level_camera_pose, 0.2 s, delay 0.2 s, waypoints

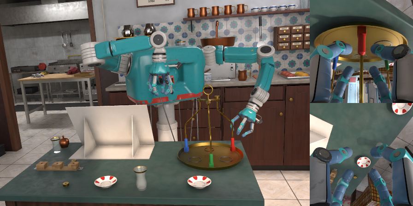R 7 218 1195, -4 100 -1, -44 -2 -90, 41, tips 0 -27 123, 27 0 123, 0 28 123, -28 0 123. L 382 479 1378, -57 79 -24, 79 44 -43, 42, tips 0 28 123, 28 0 123, 0 -27 123, -28 0 123. Base. Camera 575, -1 22 98, 100 7 0
R502555549496600499456498410041t500500500i500500500m500500500r500500500 L596620595443579476579544457042t500500500i500500500m500500500r500500500 B500500500

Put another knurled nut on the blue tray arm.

R477562544496600500452498412042 L596620595443578475579544457041m500500499r501500500 B499500500
